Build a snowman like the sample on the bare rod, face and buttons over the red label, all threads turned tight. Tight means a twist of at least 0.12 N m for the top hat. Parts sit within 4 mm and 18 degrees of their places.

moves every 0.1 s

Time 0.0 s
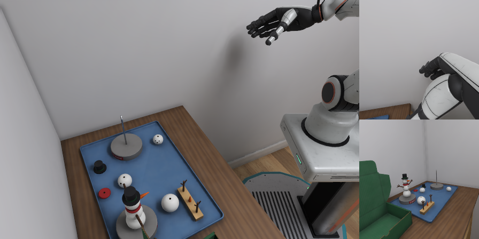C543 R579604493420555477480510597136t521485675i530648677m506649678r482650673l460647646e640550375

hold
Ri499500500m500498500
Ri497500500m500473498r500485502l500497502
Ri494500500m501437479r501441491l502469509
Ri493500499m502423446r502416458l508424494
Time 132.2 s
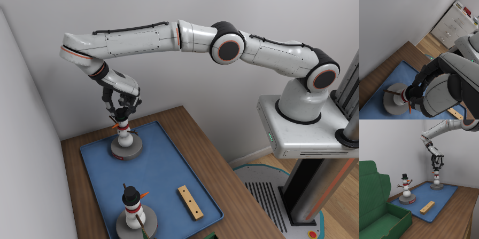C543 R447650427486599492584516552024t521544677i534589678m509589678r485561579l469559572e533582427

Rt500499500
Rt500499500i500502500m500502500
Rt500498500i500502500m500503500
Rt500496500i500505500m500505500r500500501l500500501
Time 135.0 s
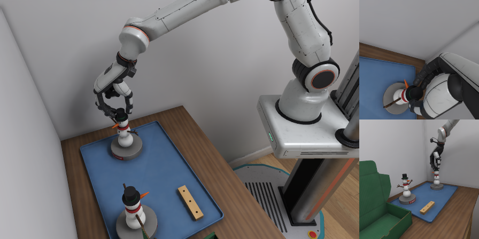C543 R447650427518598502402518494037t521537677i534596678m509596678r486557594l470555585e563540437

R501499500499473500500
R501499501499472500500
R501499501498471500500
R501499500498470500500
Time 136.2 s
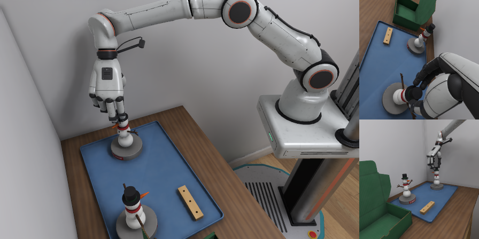C543 R447649427496598517515518403037t521537677i534596678m509596678r486557594l470555585e542561444

R503502501500460498500t500504500i500496500m500497500
R503501500500468498500t500506500i500494500m500496500
R503501500500477498500t500506500i500494500m500496501
R503501500501488498500t500505500i500494500m500496501
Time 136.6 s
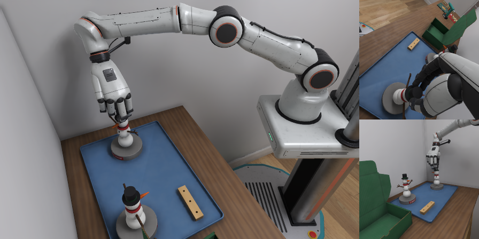C543 R447650427489599514555517418028t521542677i534590678m509592678r486557594l470555585e535576442

Rt500500499i500497500m500495500
Ri500499499m500494499
Rm500498499
Rt501508499i500496499m500499499r500500499l500500499
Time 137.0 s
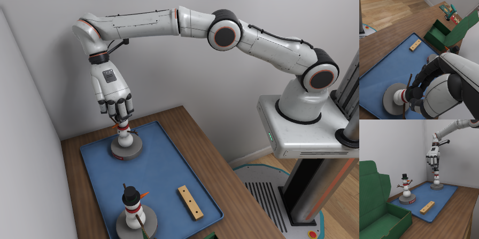C543 R447650427491599514555517419027t521540676i534589678m509588678r486557594l470555585e534578441

Rt501512498i499494499m500497499r500500496l500500496
R502499501t501509499i499496500m500498500l501500496
Rt501509498i499496499m500497499r500500496l501501496
Rt501510498i499495499r500500496l501501496
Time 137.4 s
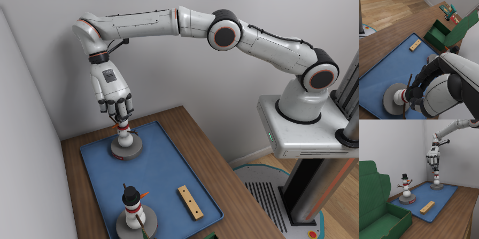C543 R447650427491599514555517418025t521542677i534588678m509588678r486557589l470556580e533578441

Rt501511497i499494498m500496498r500500496
Rt502513497m500495498r500501496l501501497
Rt502514497i499493498r500501496l500501497
R502499500500505500500r499501496l500501497
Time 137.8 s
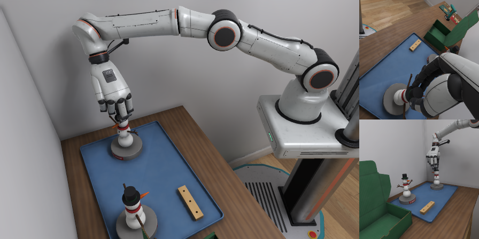C543 R447650427491599515555517418024t521542677i534587678m509588678r487558584l470557576e533578441

R501499500500514500500r499501496l500501497
R501499500500525500500l500501497
R500499500499535500500r500502498l500501498
R500499501499541501500
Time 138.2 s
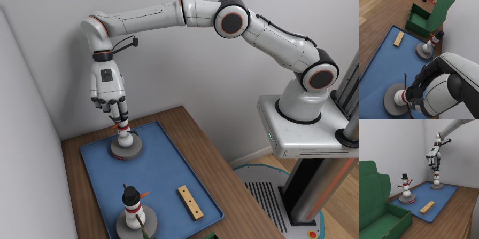C543 R447650427499599517516517403024t520543677i534587678m509588678r486559580l469559573e538569443

R500499501500545502500
R500499501500546502500t504514496r499502499
R500499501499545502500
R500499501499543502500
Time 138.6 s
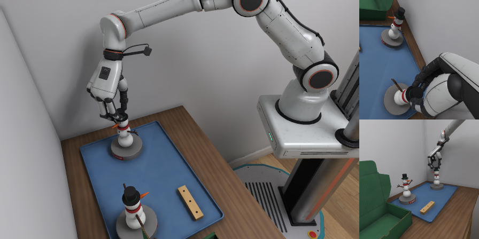C543 R447650427511598515452518414024t520543677i534587678m509588678r485561580l469559572e549553444

R501499501500540502500
R501499501501537501500
R501499501501535501500
R501499501501532501500
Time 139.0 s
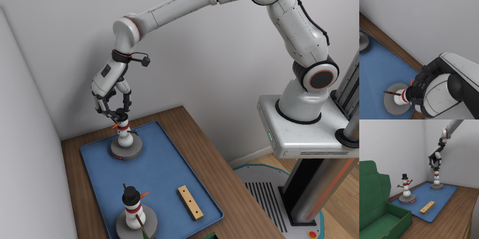C543 R447650427517598507414518452024t521543677i534588678m509589678r485561580l469559572e558544442

R502499501501530501500
R502499501501529501500
R502499501501527501500
R501499501501527500500
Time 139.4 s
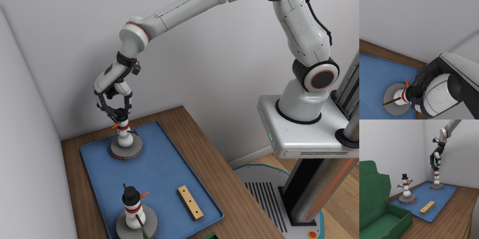C543 R447650427518598500402518493024t521543676i534588678m509589678r485561580l469559572e562540439

R501499501501528500500
R502499501501528500500
R502499500501529500500
R502499501501532499500t503513497i499491497
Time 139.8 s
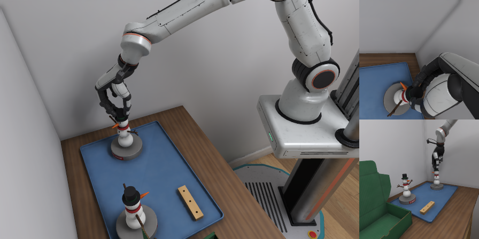C543 R447650428516598492408518535024t521543676i534588678m509589678r485561580l469559572e563540436

R502499501501536499500
R502500501501541499500
R502499501501546499500
R502499501501550499500
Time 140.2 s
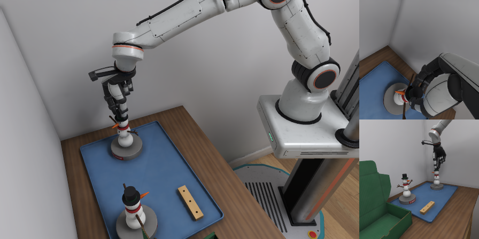C543 R447650428509598484448519583024t522543677i535588678m509588678r485561580l469559572e559543431

R503499501501552499500
R503499500501553499500
R503499500500553498500
R503499500500553498500
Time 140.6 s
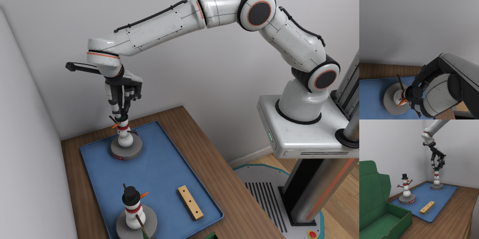C543 R447650428496598483524518595024t522543677i535588678m509588678r485561580l469559572e548556426

R503499500500551499500
R503499500500549499500
R502499500499541499500
R502500500499530499500t502513497i498492498
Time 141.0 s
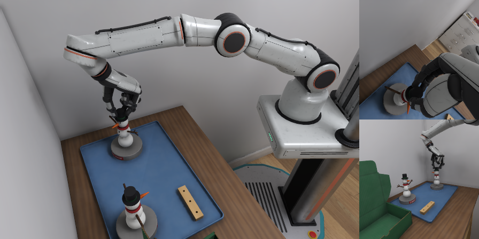C543 R447650427487599490578517560023t522543677i535588678m509588678r485561580l469559572e536575427

R502499500499518500500t501506499i499496499m500498499
R502499501t500499500i500501500m500501500
hold
Rt500498500i500502500m500502500
Rt500498500i500502500m500502500
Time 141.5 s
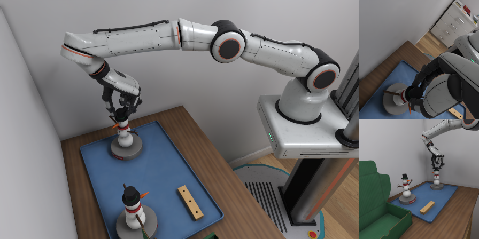C543 R447650428486599491584517552028t522540677i535590678m509590678r485561580l469559572e533581428

Rt500497500i500503500m500504500
Rt500495500i500506500m500506500r500498505l501497503
Rt500497500i499505500l501497508
Rr501496506l500498505
